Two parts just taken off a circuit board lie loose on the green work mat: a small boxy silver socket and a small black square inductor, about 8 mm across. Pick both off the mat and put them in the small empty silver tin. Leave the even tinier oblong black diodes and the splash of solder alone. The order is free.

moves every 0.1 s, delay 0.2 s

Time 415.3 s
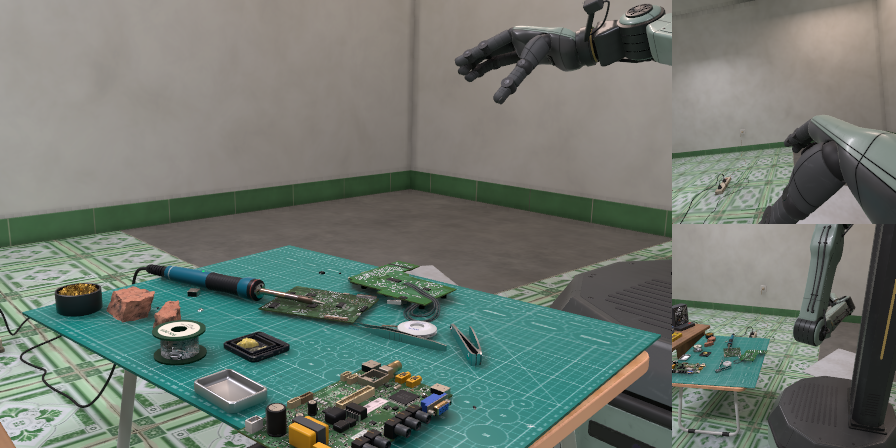C512 R562501555419558498468460586115t519487648i527625649m505626650r484626645e646490451

hold
Rm500498500
Ri497500500m500477498r500488501
Ri495500500m501448482r500451492
Ri493500499m502436455r502430465
Rm502455450r503442438
Rm502481465r503474446
Rm501496487r501495471
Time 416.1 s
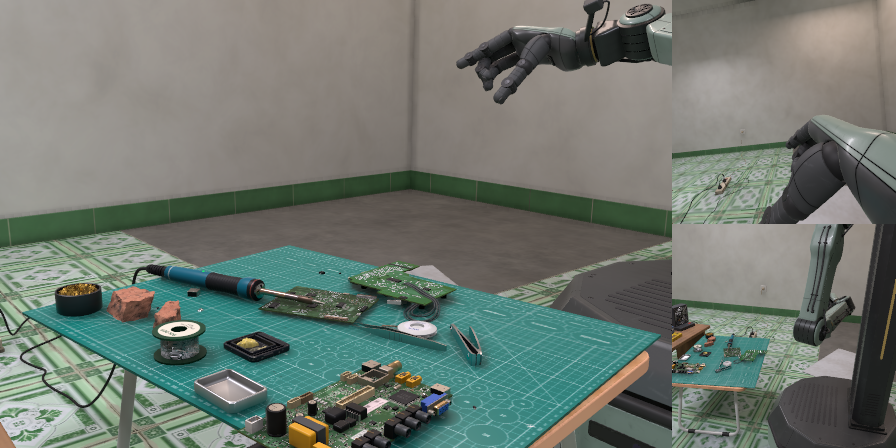C512 R562501555419558497468460586086t519487647i521622649m506562617r484562623e646490451

Rm500498492
Ri500501500m500500494
R495500495t500503501i500497500m500500496r500500499
R486501487500500499500t500507501i500493500
R480502481501500497500t500510501i500491500
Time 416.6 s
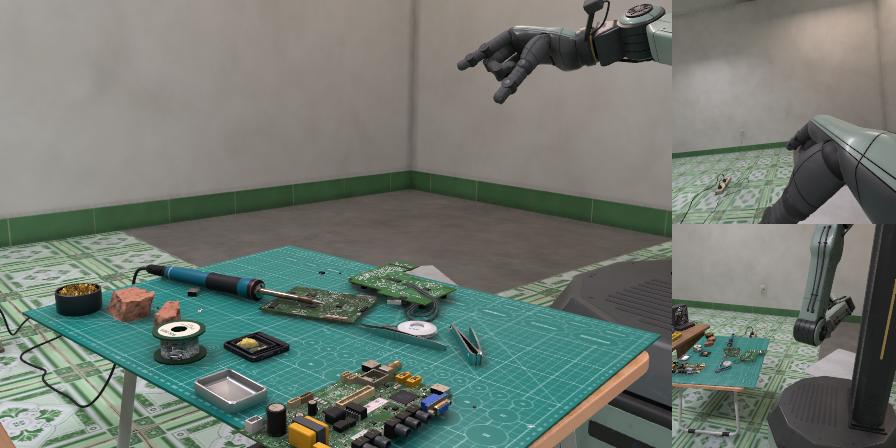C512 R562501554419558498469460586080t520487648i520621650m508552590r487548580e646490451

R477503478502499496500t500511500i500491500
R476502477503499496500t500510500i500490500
R477501478503499496500t500510500i500490498
R479501480502499496500t500510500i500489492
R480502481502499496500t500510495i501490486
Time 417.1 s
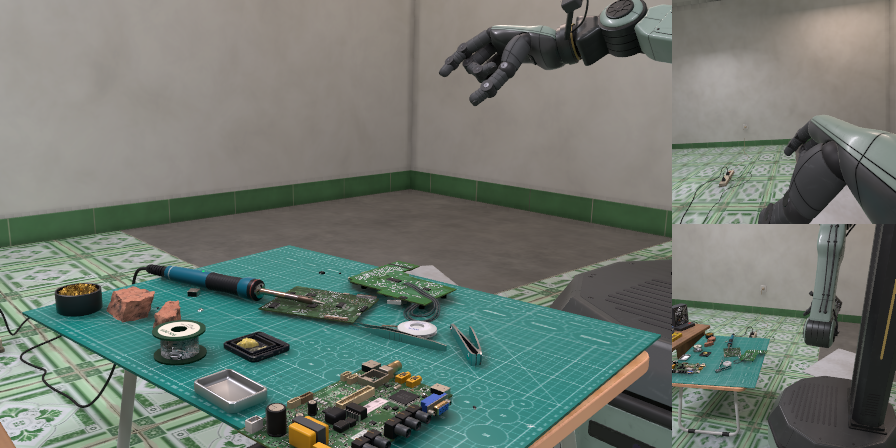C512 R551503543423564499465459584057t520502649i520605650m508553590r487548580e657488451

R480502481502499496500t501511488i502491484
R479501481502499496500t501510484i502492489
R479501481502499496500t501507486i501491495
R479502481503499496500t501507491i501490499
R478502479503499495500t501508496i501490500
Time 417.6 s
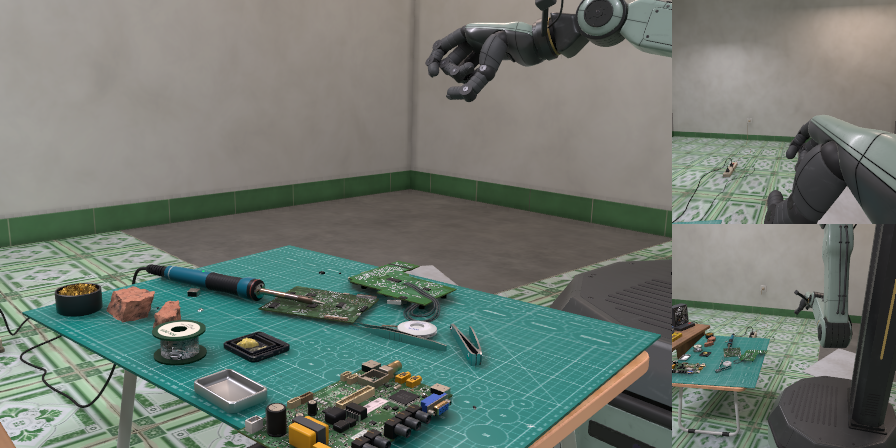C512 R540504533428570500460459582031t521520635i522588631m508553590r487548580e665489461

R475502476502499494500t501510499i501495500
R472502474502499494500i501494500
R469503471503498494500t500506500
R466503468503498493500t500507499
R464503467503497492500t500498499i500498499
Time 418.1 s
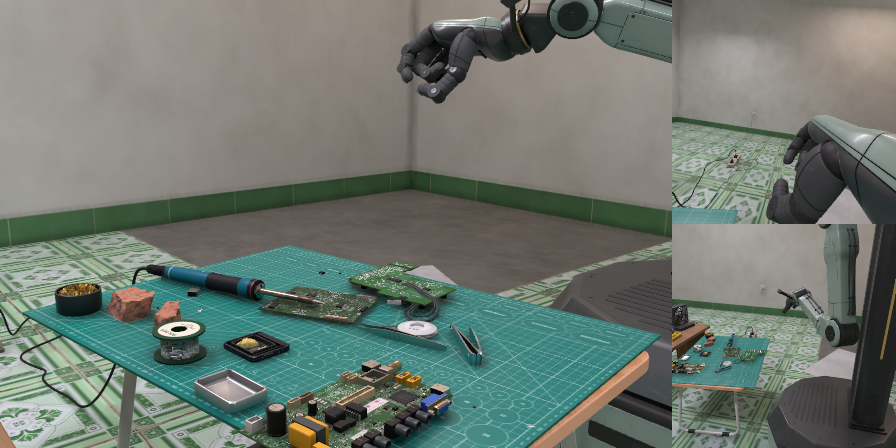C512 R526505520435576503455459579013t522532629i524576631m508553590r487548580e663491474

R464504466503497493500t500503498i501492497m500500498r500500498
R466504468502497495500t500499500i500499500m500499500r501500500
R471503472501498498500t500503501m500500501r500500501
R476502478t500503501m500500501r500500501
R482502483500499500500t501506497i501495497m500500498r499500498
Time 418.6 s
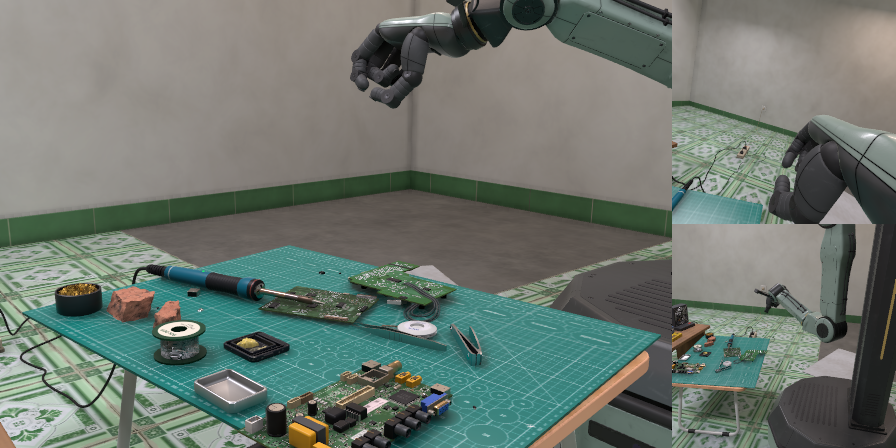C512 R508508502444583506448460575006t522536628i524571630m508552589r487548579e644495482

R489501489t500499500i500501500m500500499r500500499
R496501496500499500500t500501500m500500501r500500501
Rt499500501
Rm500500501r500500501
R500499500
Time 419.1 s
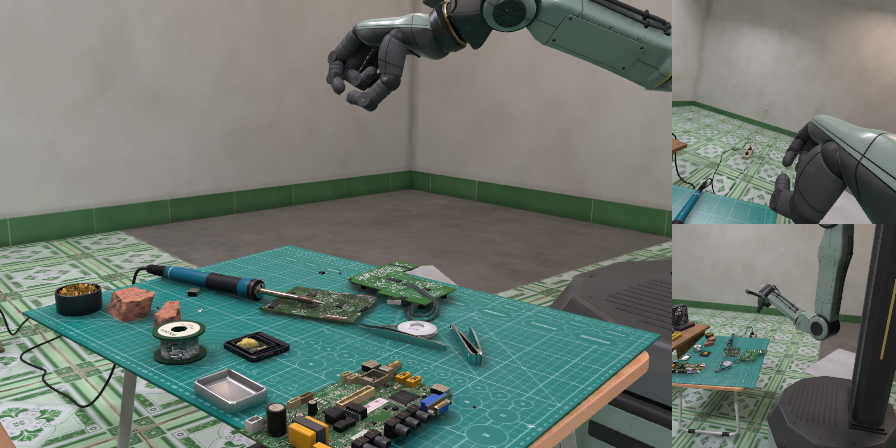C512 R501509495444583506447459574005t523539628i524573630m508552589r487548580e635495482

hold
hold
Re499506500
Re498510500
R500499500e497512500
Re496512500
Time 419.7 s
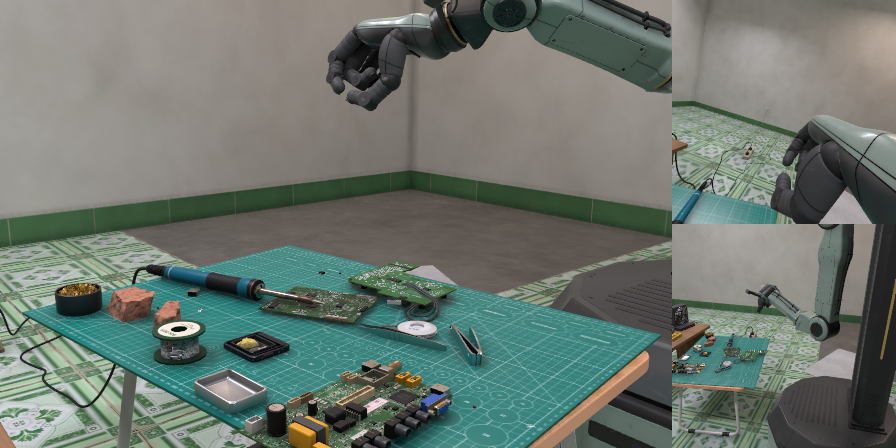C512 R501509495444583505447459574004t522540628i524574631m508552590r487548580e635496482

Re495514500
Re495516499
Re494518499
Re492519499
Re491520499
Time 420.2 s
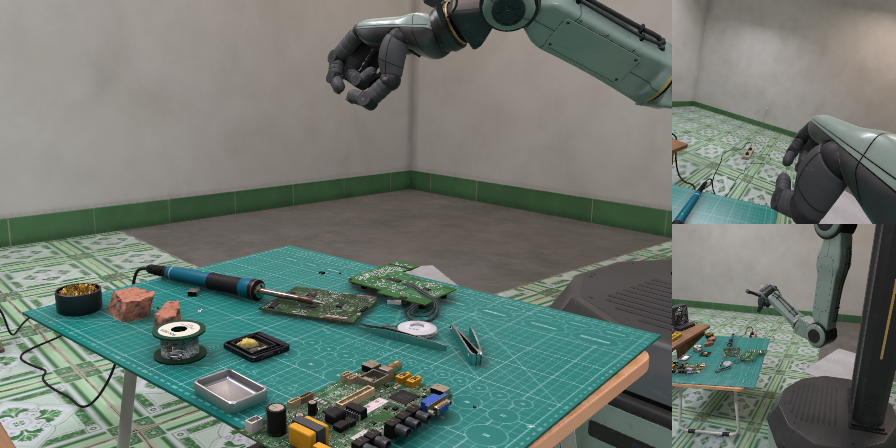C512 R501508495444583505447459574004t522540628i524574631m508552590r487548580e633503481

Re491520499
Re490519499
Re490519499
Re489519499
Re489519499
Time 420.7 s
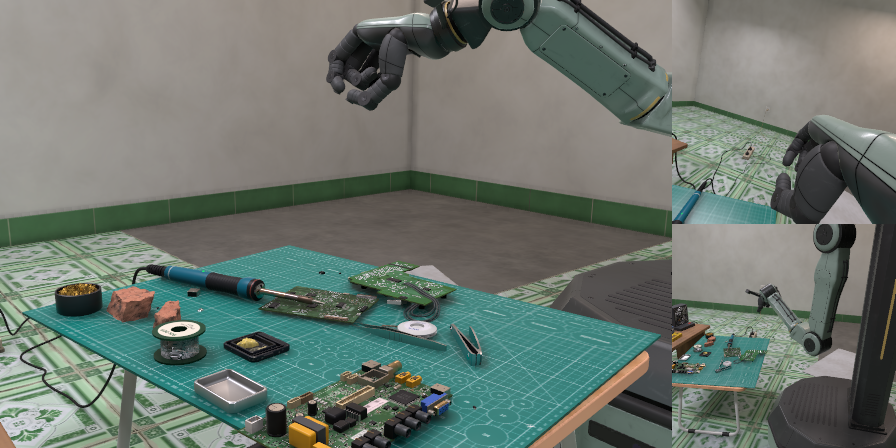C512 R501508495444583505447459574004t522540628i524574631m508552590r487548580e629514481

Re488519499
Re487519499
Re487519499
R500500500e486518499
Re487516499
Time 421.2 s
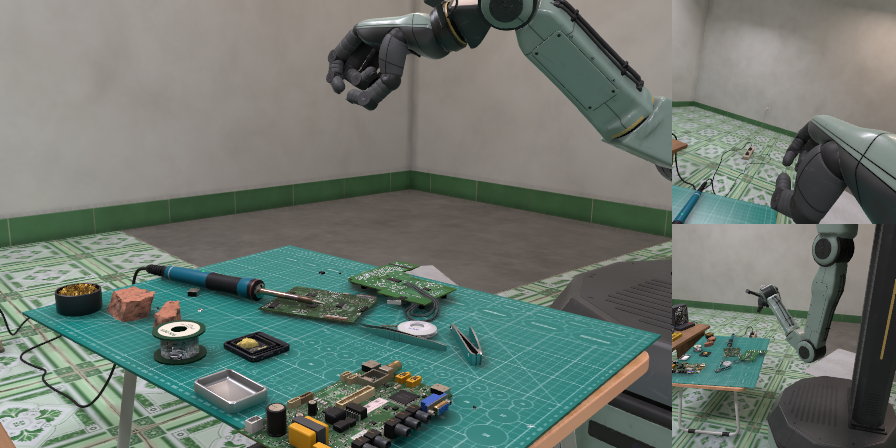C512 R501508495444583505447459574004t522540628i524574631m508552590r487548580e622525480

R500500500e490512499
Re492509499
Re494507499
R500501500
Re498503500
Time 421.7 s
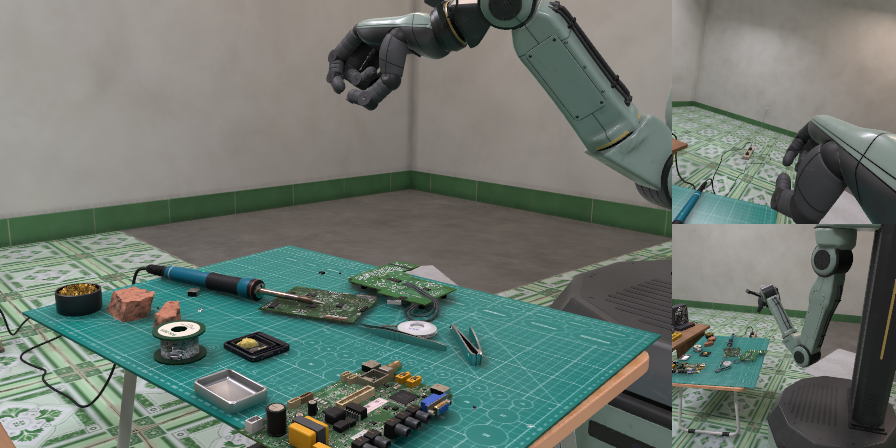C512 R501508495444583505447459574004t522540628i524574631m508552590r487548580e616532480

hold
hold
hold
hold
R498512499500500498500
R496524497500499496500
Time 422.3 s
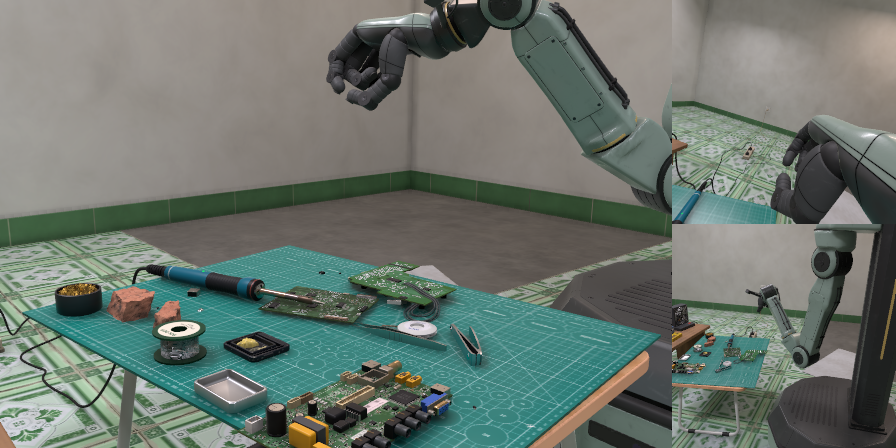C512 R501508495444583505447459574004t522540628i524574631m508552590r487548580e615534480

R495534496500498491500
R493541495500498487500
R492546494500497484500
R492547494500497483500
R492547494499497483500
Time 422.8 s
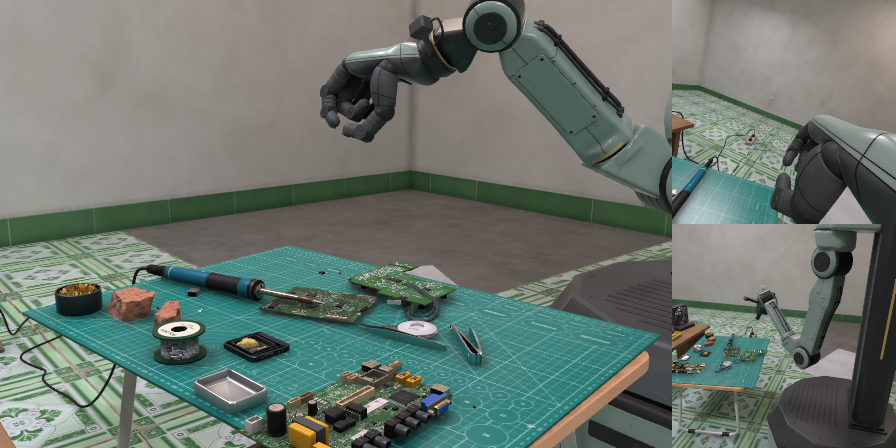C512 R499523494455589504440466573004t522540628i524574631m508552590r487548580e615534480

R491547494499497483500
R492545495499497484500
R493541495499497486500
R495535496499498489500
R496528497500498492500
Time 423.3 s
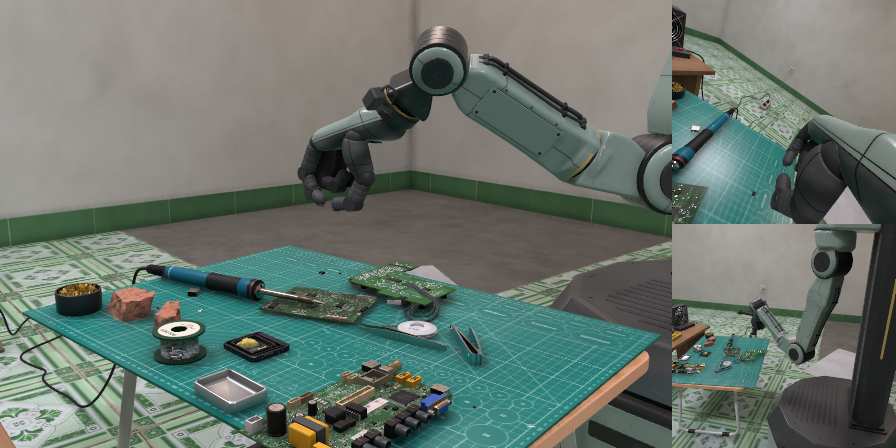C512 R496549490485599502429488569004t522540628i524574631m508552590r487548580e607532479

R498521499500499496500
R499514499
R500507499499500500500
hold
R499500500500500500500
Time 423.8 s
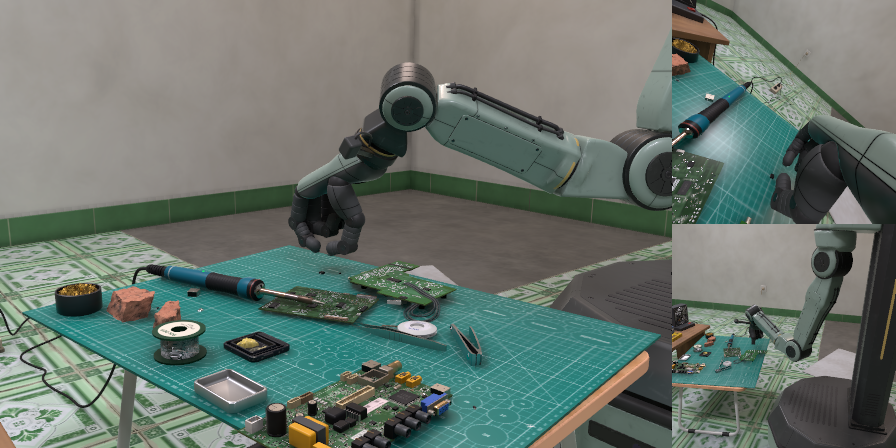C512 R495564489499600501426498567004t522540628i524574631m508552590r487548580e604531479

hold
R500500500
hold
R500501500
R499505500500497500500
R499509500500495500500
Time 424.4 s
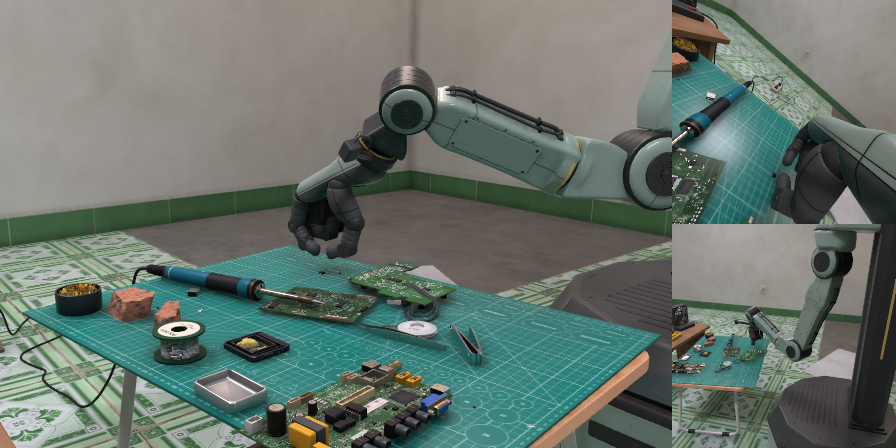C512 R495564489499600501426498567004t522540628i524574631m508552590r487548580e603531479

R499511500500495500500
R499510500500496500500
R499508500500498500500
R500507500
R500505500
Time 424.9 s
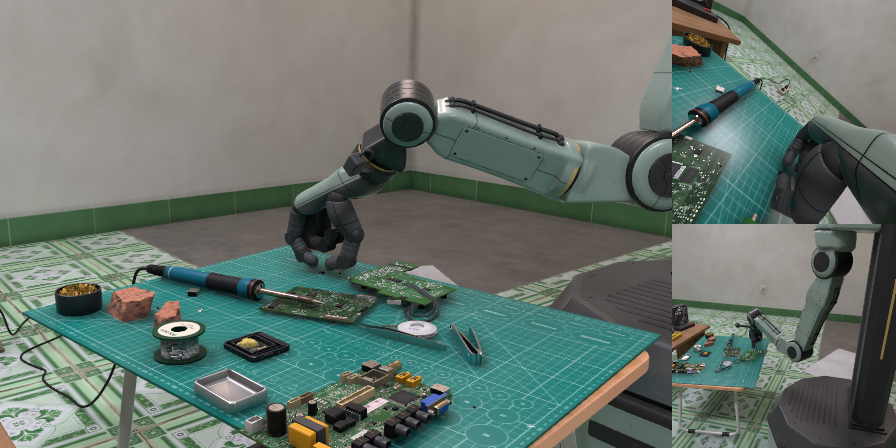C512 R494569489499600501421499562004t522540628i524574631m508552590r487548580e605531479

R500503500
hold
hold
R500502500
hold
Ri499500501
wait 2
Rt500503501i500498501
Rt500504501i500496501
Rt500504500
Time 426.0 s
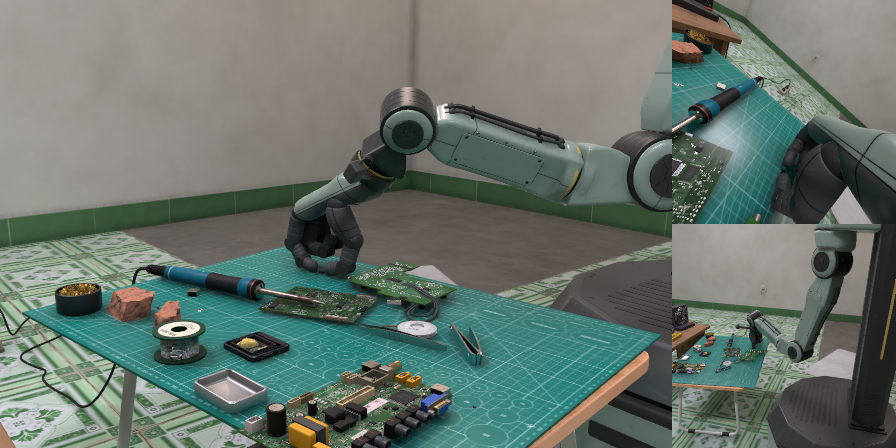C512 R494571489499600501421498562003t522540628i524573630m508552590r487548580e605531480

Rt500504500i500495500
Rt500504500i500495500
Ri500495500
Rt500504500i500495501
Rt500500499i500499500
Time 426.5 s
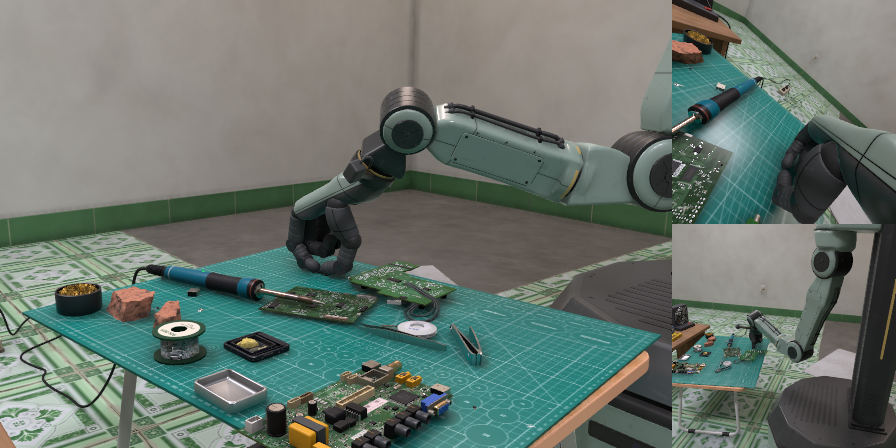C512 R494571489498600501421498562000t522545629i525567630m508552590r487548580e605531480

Rt501501498i501498498m500500497r500500497
Rm500500496r500500496
R501500499t500503499i500497499
R501497499m500500496r500500497
R500493500
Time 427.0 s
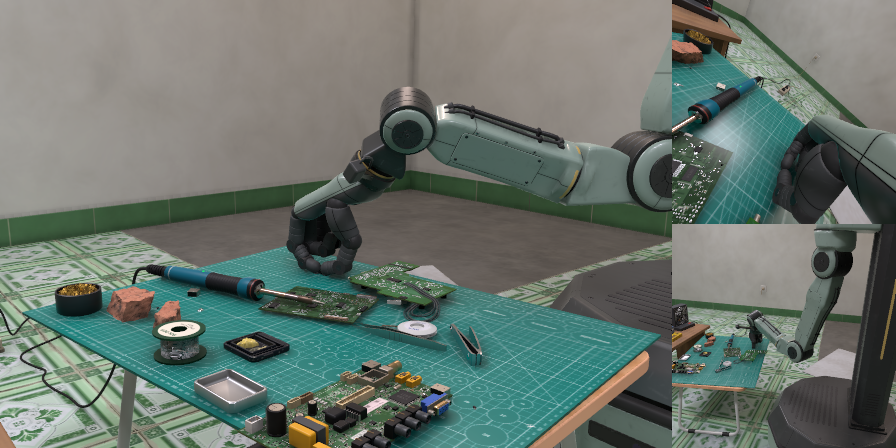C512 R494571489499600501421498562000t522545628i525566630m508552587r487548577e605531480

R500490500r500501498
R500489500
R500488500
R500489500
hold
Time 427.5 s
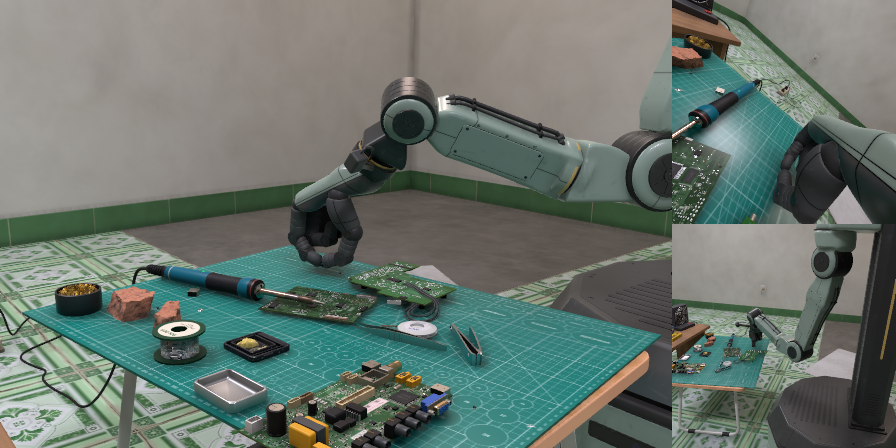C512 R494567489499600501421499562000t522545629i525566631m508552583r487549574e605531479

hold
R499500500
hold
hold
R498494490500499502500
R496488478500499504500
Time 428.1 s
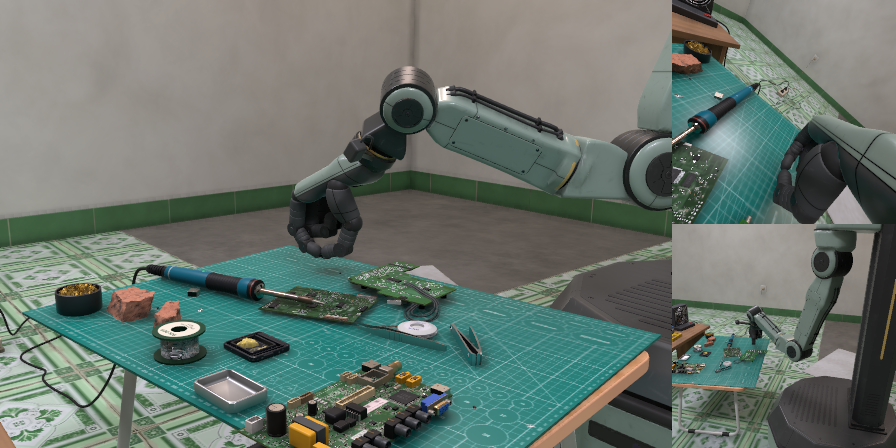C512 R494565489499600501421499562000t522545629i525566631m508552583r487549574e604531479

R495487469500498510500
R495489463499497515500
R496493460498496517500
R495495460497496518500
R495498461497496518500t501504498m500501499r500500499
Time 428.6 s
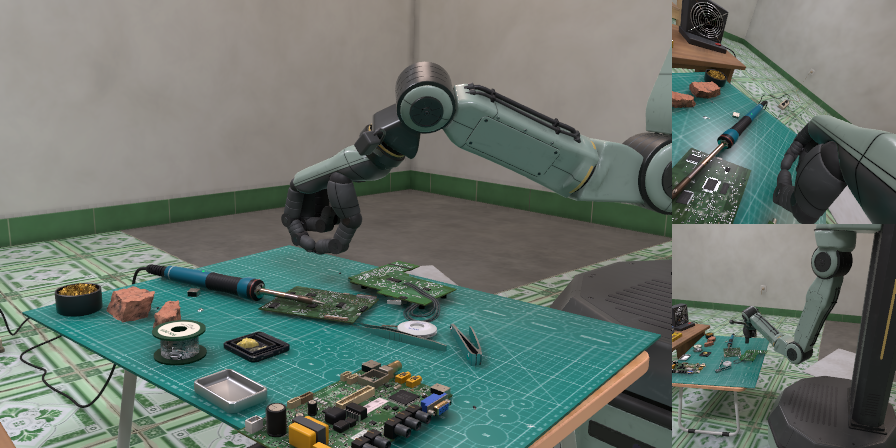C512 R492559476485599500420488559000t522545629i525566631m508552583r487549574e608532477

R494499462496496518500i501496498m500501498r500500498
R494500462495495518500m500500497r500501498
R494501460494495517500t501505498m500500497r500501498
R493501455495495512500m500500497r500501498
R492501452497494505500
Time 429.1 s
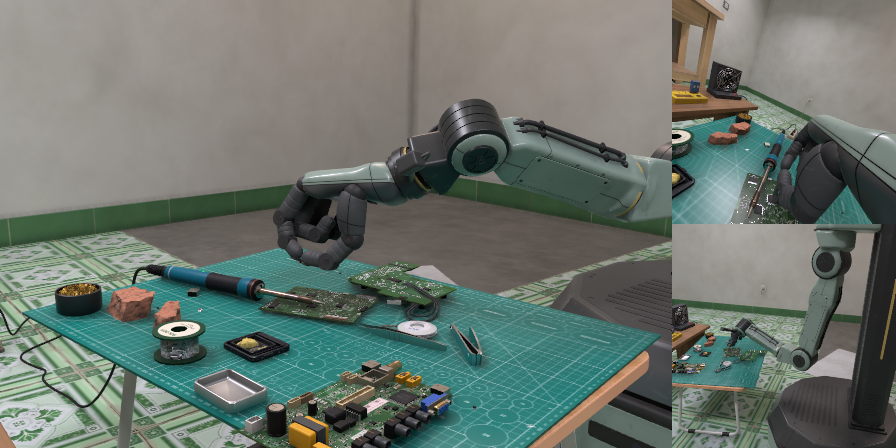C512 R487557454454588492424465555000t522546629i525565631m508553581r487550572e618534475

R490500453499494495500r500500498
R489500455502495487500
R489501458504496483500
R490502460505496482500
R491502461506495482500
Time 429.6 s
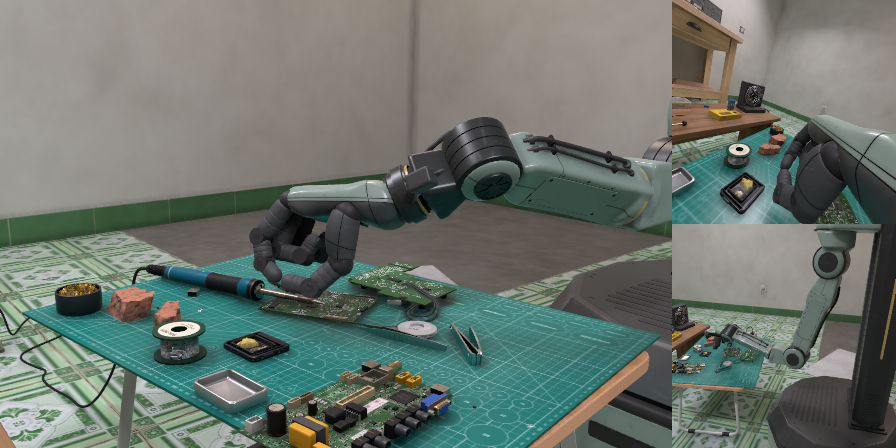C512 R483558429453587484420466549000t522546629i525566631m508553579r487550569e610532467

R491503462506496482500
R491504464506496483500
R492505466507496485500
R493508469506497488500
R494510472504499491500
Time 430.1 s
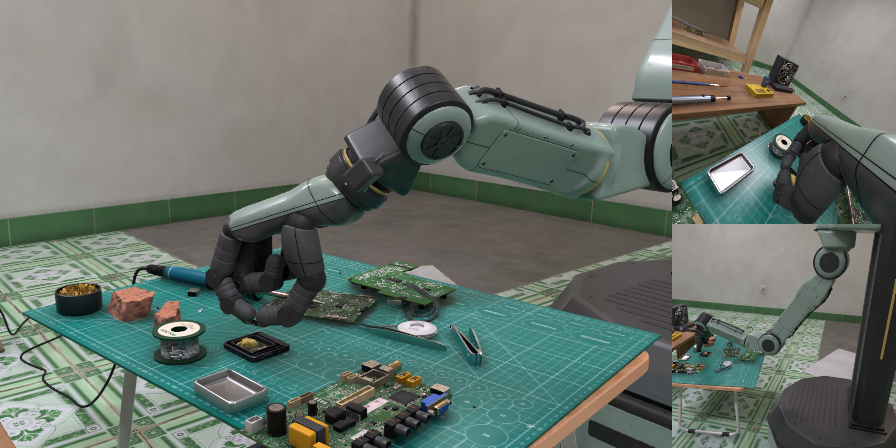C512 R479560408485599493409489540000t522546629i525566631m508553579r487550569e588518450

R495511476502499494500
R496511481
R498511488
R499509495
R500506499
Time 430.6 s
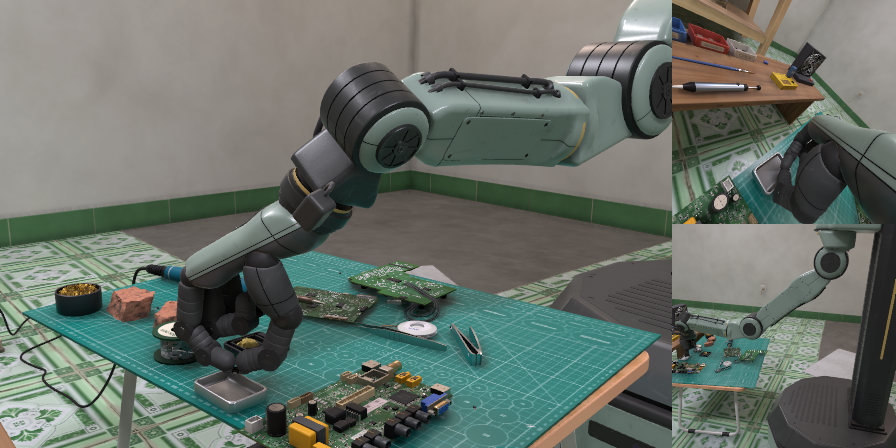C512 R477566394501600501407500537000t522546629i525566631m508553578r487550569e576503437

hold
hold
hold
Rt500502499i500497499
Rt500501500i500499500
